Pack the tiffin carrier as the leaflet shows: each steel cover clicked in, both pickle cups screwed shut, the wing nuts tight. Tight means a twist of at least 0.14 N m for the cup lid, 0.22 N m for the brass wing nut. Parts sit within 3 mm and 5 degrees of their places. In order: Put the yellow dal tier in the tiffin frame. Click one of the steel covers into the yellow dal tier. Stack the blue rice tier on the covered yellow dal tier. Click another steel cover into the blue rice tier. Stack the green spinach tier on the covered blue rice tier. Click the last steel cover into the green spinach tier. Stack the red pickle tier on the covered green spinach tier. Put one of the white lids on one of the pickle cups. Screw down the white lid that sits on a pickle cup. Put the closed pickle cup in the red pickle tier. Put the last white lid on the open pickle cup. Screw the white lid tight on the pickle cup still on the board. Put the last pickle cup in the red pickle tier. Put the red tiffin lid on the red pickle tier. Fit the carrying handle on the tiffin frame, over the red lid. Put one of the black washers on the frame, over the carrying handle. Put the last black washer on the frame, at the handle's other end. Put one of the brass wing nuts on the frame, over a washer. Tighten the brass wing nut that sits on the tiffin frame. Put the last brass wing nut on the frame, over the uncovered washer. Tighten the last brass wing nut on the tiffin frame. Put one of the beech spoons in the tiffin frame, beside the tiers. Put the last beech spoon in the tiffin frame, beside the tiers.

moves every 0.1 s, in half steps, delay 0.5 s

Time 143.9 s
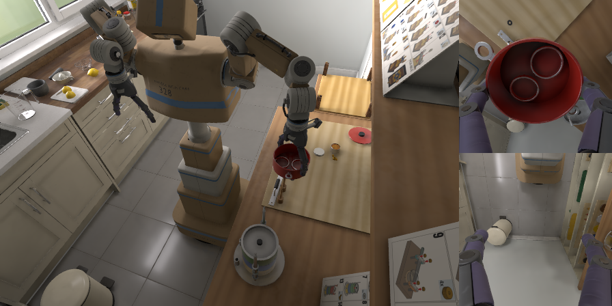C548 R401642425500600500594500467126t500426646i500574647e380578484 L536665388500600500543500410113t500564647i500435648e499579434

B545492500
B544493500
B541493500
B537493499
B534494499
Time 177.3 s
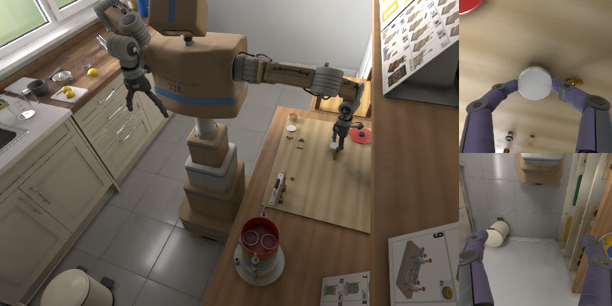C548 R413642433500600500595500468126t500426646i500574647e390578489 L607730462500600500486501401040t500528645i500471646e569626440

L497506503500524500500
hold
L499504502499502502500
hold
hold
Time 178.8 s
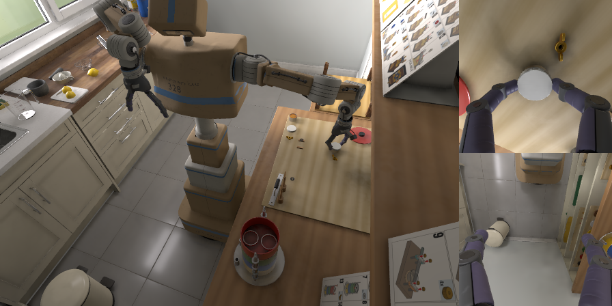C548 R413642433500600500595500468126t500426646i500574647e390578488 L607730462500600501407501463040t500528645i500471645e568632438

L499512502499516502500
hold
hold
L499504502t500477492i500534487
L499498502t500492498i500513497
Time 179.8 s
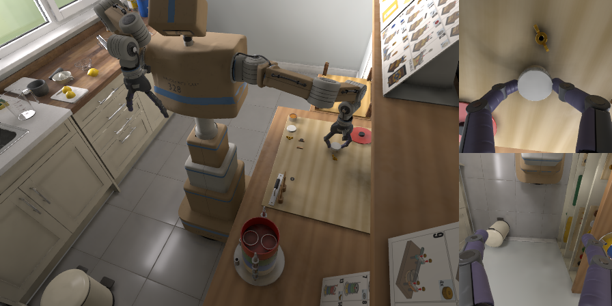C548 R413642433500600500595500468126t500426646i500574647e390578488 L607730463500600500400500510041t500528645i500471645e568635438

L497496503500426500500t500502500i500498500
L499496504501406498500t500502501i500498501
L497496503501402498500
L499496502498404499500
L499498502498406499500
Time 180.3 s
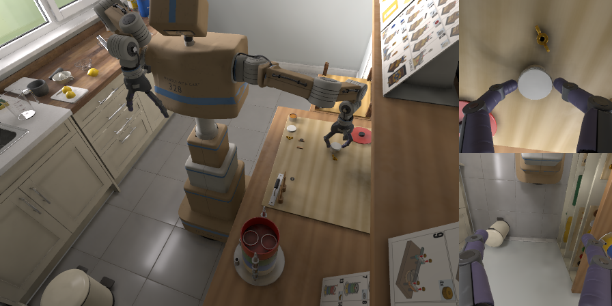C548 R413642433500600500595500468126t500426646i500574647e389577489 L607729462500600500400500505050t500533645i500467646e568634437

L497498503500404500500
L497496503500404500500
L499496502500402500500
L497498503500410500500
L495498503501442498500
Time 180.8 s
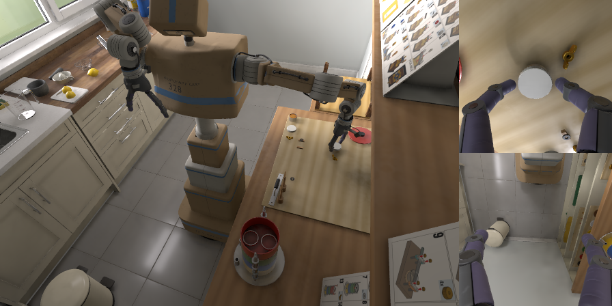C548 R413642433500600500595500468126t500426646i500574647e389577489 L607729462500600500430500428054t500536646i500465646e568630439

L490496502
L492496501500496500500
hold
hold
Lt500495500i500505500
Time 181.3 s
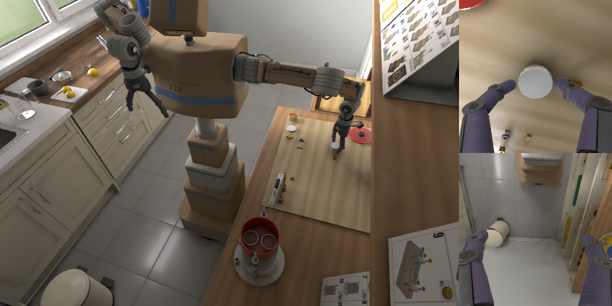C548 R413642433500600500595500468126t500426646i500574647e389577489 L607729463500600500507500400054t500536646i500465646e569626441

hold
Lt500495500i500505500
Lt500495500i500505500
Lt500495500i500505500
Lt500495499i500508498
Lt500489497i500518495
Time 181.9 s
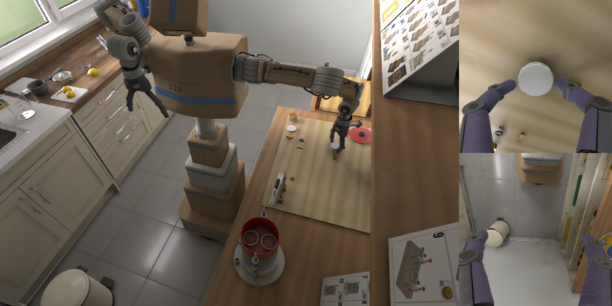C548 R413642433500600500595500468126t500426646i500574647e389577489 L606729462500600500511500401053t500535646i500465647e569625440

Lt500484495i500525492
Lt500484495
Lt500482494i500525492
hold
Lt500483495
hold
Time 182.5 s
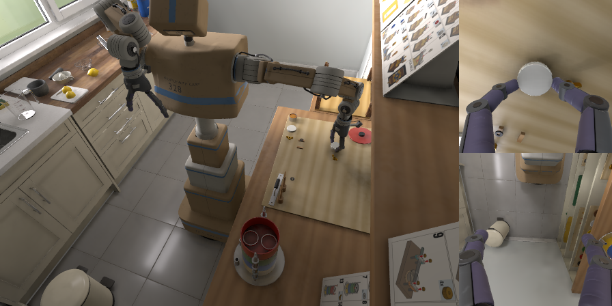C548 R413642433500600500595500468126t500426646i500574647e389577488 L606729462500600500511500401042t500529646i500471646e569625440

hold
L499496502
hold
L497496500
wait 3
L497468500498494499500
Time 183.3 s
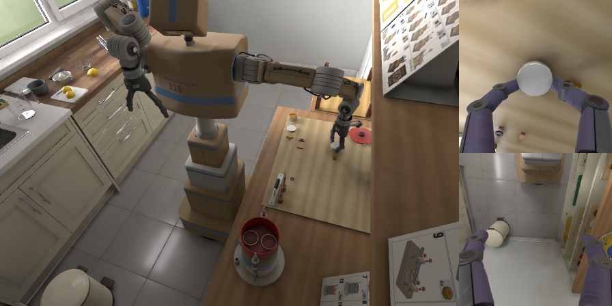C548 R413642433500600500595500468126t500426646i500574647e389577488 L606729462500600500511501401040t500528646i500472646e569625440

L492440494498486499500
L473430470500480500500
L453432444500476500500
L442434429500474500500e426442458
L440436428499474502500e424442466
L440436428500474503500e422446472
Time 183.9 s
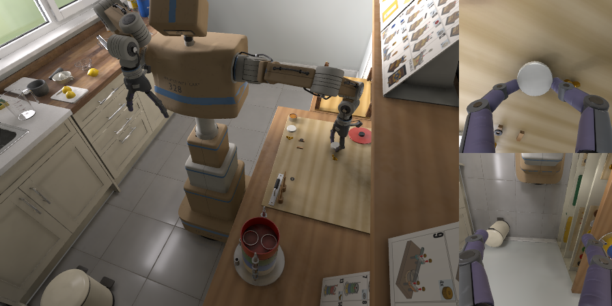C548 R413642433500600500595500468126t500426646i500574647e389577488 L605727462500600500513500401040t500528646i500472646e568624439

L443438430502476501500
L442438429502476501500
L439434427499474502500
L440434428499474502500
L442436429499474502500
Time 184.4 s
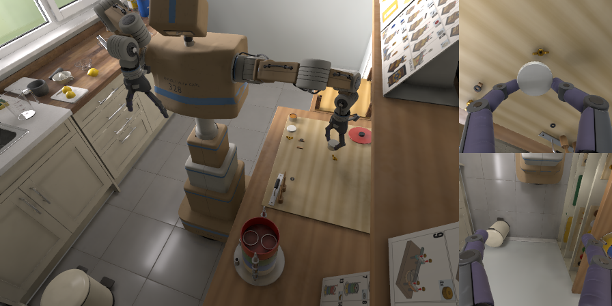C548 R413642433500600500595500468126t500426646i500574647e389578489 L594710447501600500534499406040t500528646i500472646e551610429

L442436426499474502500
L442438429500474500500
L442436429500474500500
L442436429499474502500
L443436430499474502500
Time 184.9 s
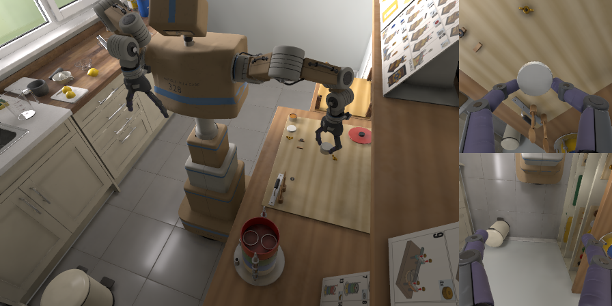C548 R413642433500600500595500468126t500426646i500574647e389577489 L579694427501600500555500416040t500528646i500472646e529598426

L445438432499476502500
L453450444499480502500
L468464461499484502500
L484478482
hold
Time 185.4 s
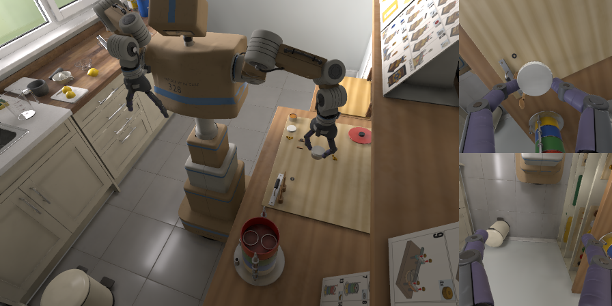C548 R413642433500600500595500468126t500426646i500574647e389577489 L563677408501600500573500432040t500528646i500472646e514589430

L497496503
hold
hold
hold
L498498506
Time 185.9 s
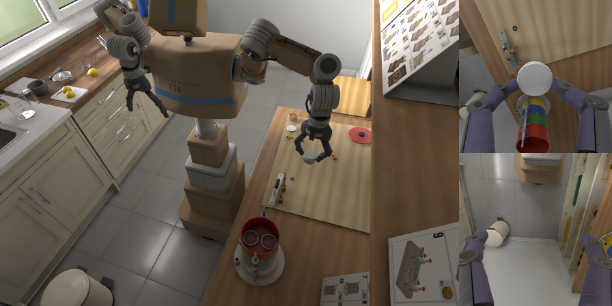C548 R413642433500600500595500468126t500426646i500574647e389577489 L553666394500600500583500444040t500528646i500472646e512584435

L498500506
hold
hold
hold
B501500500
B505498500
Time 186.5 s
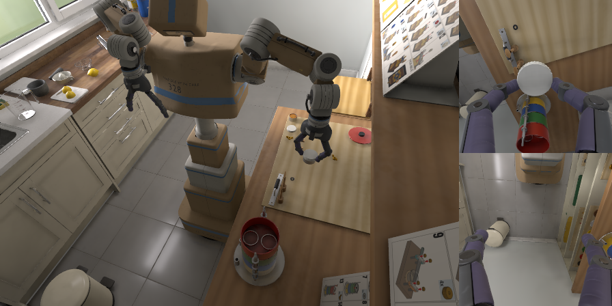C548 R413642433500600500595500468126t500426646i500574647e389577489 L553666394500600500583500444040t500528646i500472646e512584435

B512497500
L496496502 B518495500
B523493500
B528492500
B533491499
B537490499
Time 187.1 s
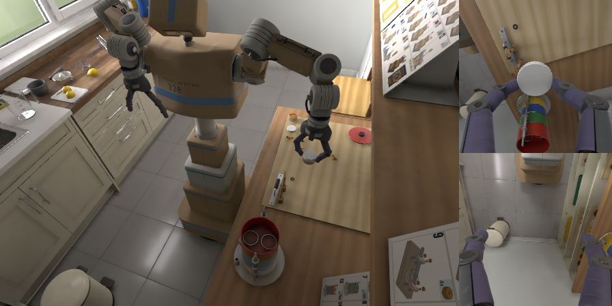C548 R413642432500600500595500468126t500426646i500574647e389577488 L552667393500600500583500444040t500528646i500472646e512584434

B542489500
B544488500
B545487500
B546487499
B546487499
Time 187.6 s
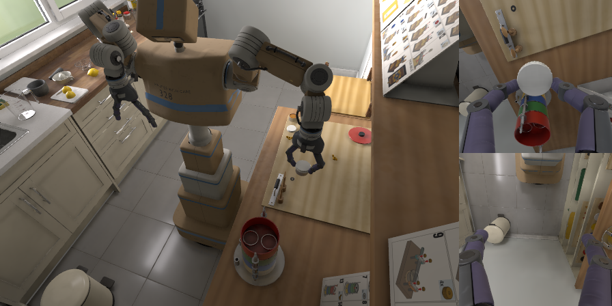C548 R404642419500600500595500468126t500426646i500574647e381578477 L544667381500600500583500444040t500528646i500472646e504584423

B544488500
B541489500
B539489499
B536490499
B531491500
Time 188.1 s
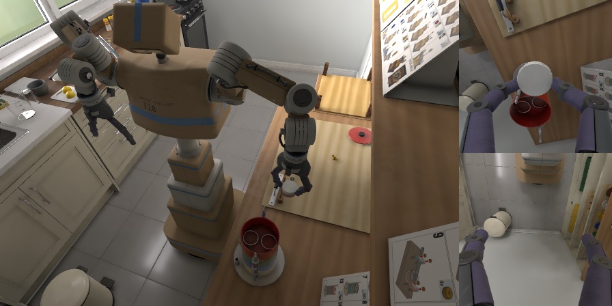C548 R390642399500600500595500468126t500426646i500574647e368577457 L530667360500600500583500444040t500528646i500472646e491584403

B526493500
B521494500
B515496500
B509498500
hold
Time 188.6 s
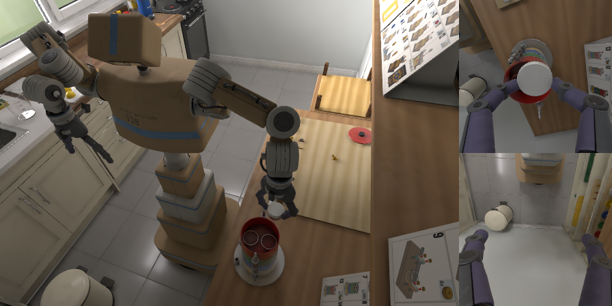C548 R378642381500600500595500468126t500426646i500574647e355577438 L517667342500600500583500444040t500528646i500472646e478584384

hold
hold
hold
hold
hold
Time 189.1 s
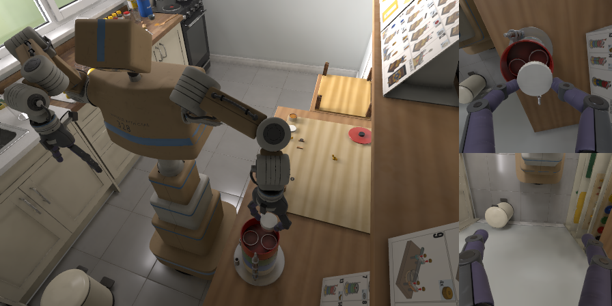C548 R373642373500600500595500468126t500426646i500574647e349577430 L512667334500600500583500444040t500528646i500472646e472584375

hold
hold
L499496504500546500500
L497496503500590500500
L497496503500608500500
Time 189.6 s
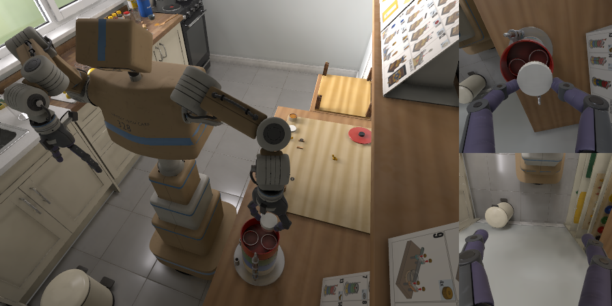C548 R373642373500600500595500468126t500426646i500574647e349577430 L512667334500600500583500444040t500528646i500472646e472584375

L497496503500610500500e499512489
L499498504500610500500
L499496504500604500500e504502498
L499496504500566500500
hold
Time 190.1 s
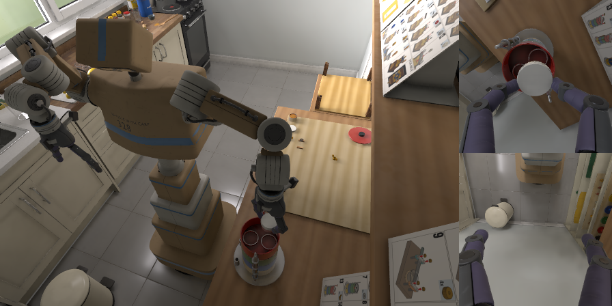C548 R373642374500600500595500468126t500426646i500574647e349577430 L512667334500600500552500415040t500528646i500472646e471586374

L497496503498504499500
hold
hold
L499498504
L499502504
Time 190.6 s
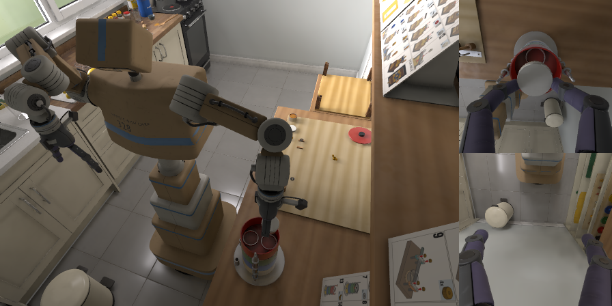C548 R373642374500600500595500468126t500426646i500574647e349577430 L512667335500600500476500403040t500528646i500472646e471587372

L499520504500500497500
L499544504498500493500
L497568503496500489500
L497578503496500489500
L499566504e481538476
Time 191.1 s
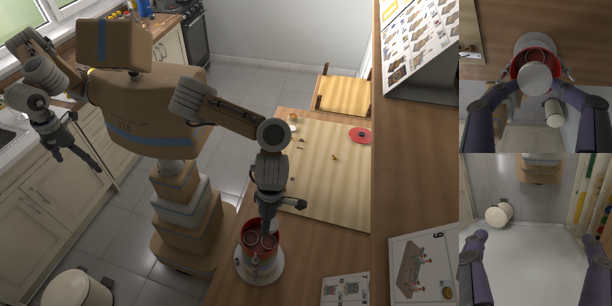C548 R373642374500600500595500468126t500426646i500574647e349577430 L512667334501600500475500403040t500528646i500472646e470587372

L499546504
L499532504498500499500
L499522504
L497510503
hold
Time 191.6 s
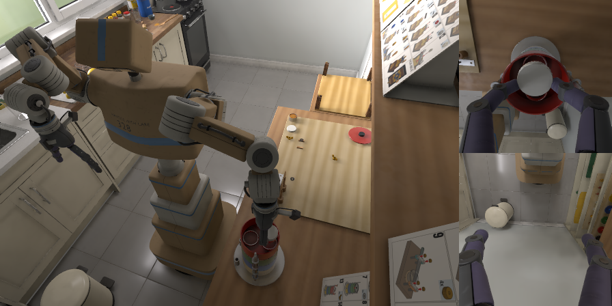C548 R373642373500600500595500468126t500426646i500574647e349577430 L512682334507600498475500403040t500528646i500472646e463596366

hold
hold
hold
hold
hold
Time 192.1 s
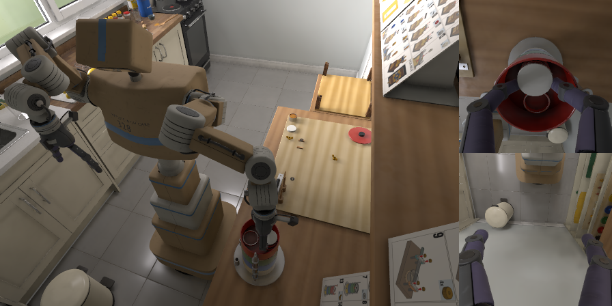C548 R373642374500600500595500468126t500426646i500574647e349577430 L513690334508600498475500403040t500528646i500472646e462600363

L499494502
hold
L497496503
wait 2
L499498504
L497500503
L497504503
L497506503
L499506504
L499504504
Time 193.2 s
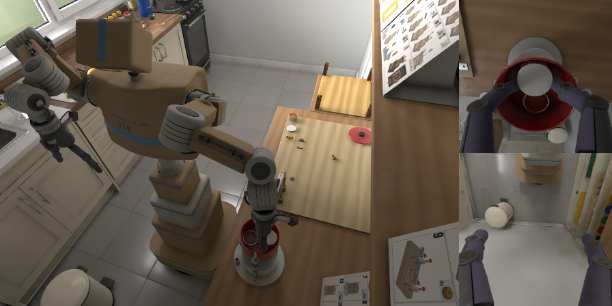C548 R373642374500600500595500468126t500426646i500574647e349578430 L513689334508600498475500403040t500528646i500472646e462600363

L497504503
L497506503
hold
L497496503
hold
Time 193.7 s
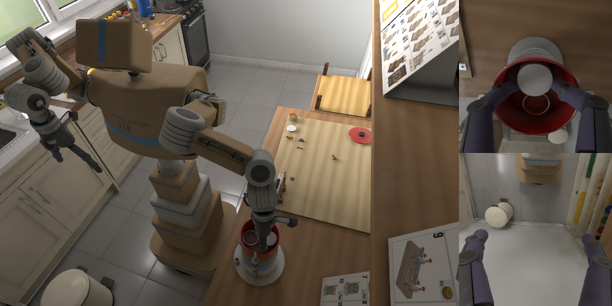C548 R373642374500600500595500468126t500426646i500574647e349578430 L512691334508600498475500403040t500528646i500472646e462602363

hold
hold
hold
hold
Lt500489497i500516496
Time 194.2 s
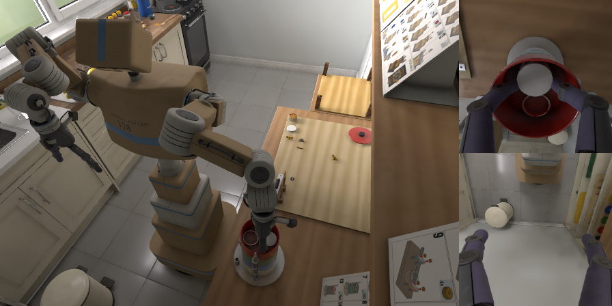C548 R373642374500600500595500468126t500426646i500574647e350578430 L512692334508600497475499403040t500528646i500472646e462602362

Lt500497499i500504499
Lt500502500i500499500
Lt500503500i500497500
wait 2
L497492503t500503500i500496500
L493480505500500503500i500496500
L486462507502500507500i500496500
L485432506502500507500i500498500
L489416507502500507500t500501500
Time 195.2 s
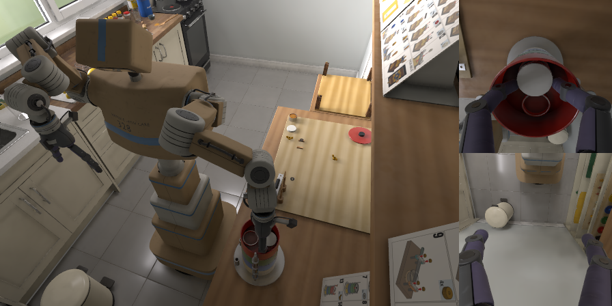C548 R373642374500600500595500468126t500426646i500574647e349578430 L512692334508600498475500403045t500531646i500469646e462602362

L492422506502500507500
L496442505502500507500
L497468503
hold
hold
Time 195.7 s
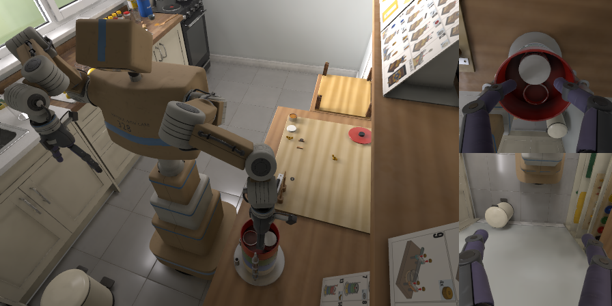C548 R373642374500600500595500468126t500426646i500574647e349577430 L510685335504600499475500403052t500534646i500466646e462597365

hold
hold
L504492517500490500500t500503500i500497500
L512488533500480500500t500504500
L521490553500470500500
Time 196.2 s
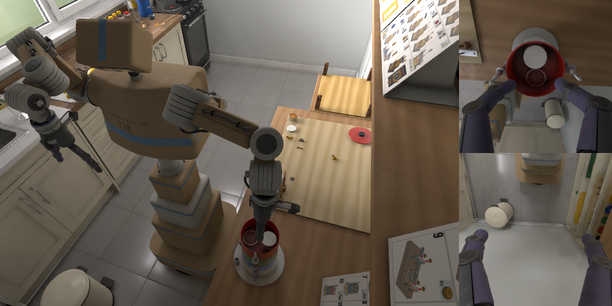C548 R373642374500600500595500468126t500426646i500574647e350578430 L509673335500600500475500403052t500534646i500465646e466590370

L527494568500464500500
L530496574500462500500
L532498575500460500500
L532498575500460500500e515486513
L532498575503460500500
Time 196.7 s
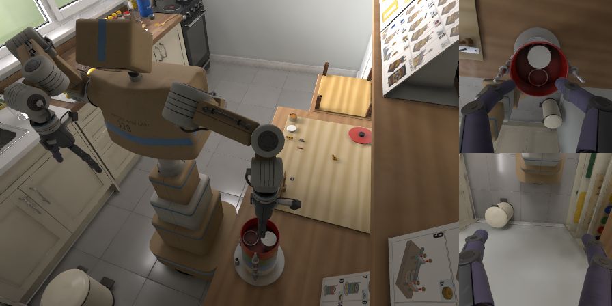C548 R373642374500600500595500468126t500426646i500574647e349578430 L510672338500600500482500402056t500537646i500464646e466589371

L530498574503460500500
L530502574501460498500
L528514570501460498500
L526526560502462501500
L524542556502462501500
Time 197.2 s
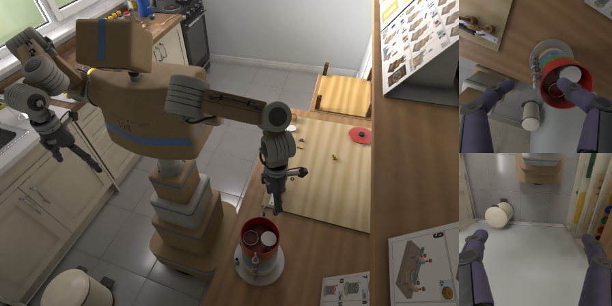C548 R373642374500600500595500468126t500426646i500574647e350578430 L519672356500600499517499402059t500538646i500463646e467586374

L521552553501462498500
L519556552501460498500
L521554551501460498500
L521554551501460498500
L518550548500464500500
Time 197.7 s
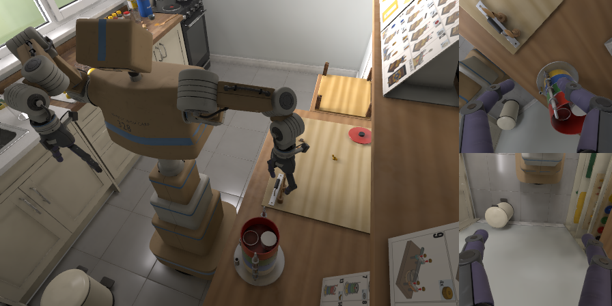C548 R373642374500600500595500468126t500426646i500574647e350578430 L527675374499600499551500414059t500538646i500463646e474585375

L515542541498470499500e552518503
L512530530500478497500
L504514517501488498500
hold
L497496503
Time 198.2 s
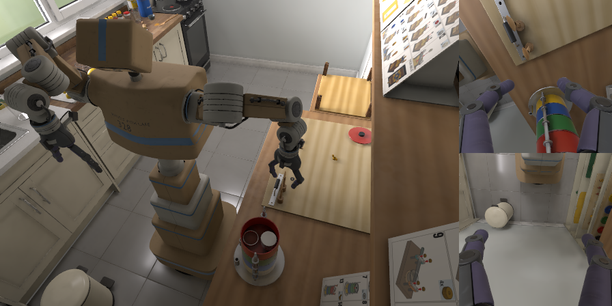C548 R373642374500600500595500468126t500426646i500574647e349578430 L533690387499600500579501438059t500538646i500463646e488591371

hold
hold
B496500500
B488499500
B478498500
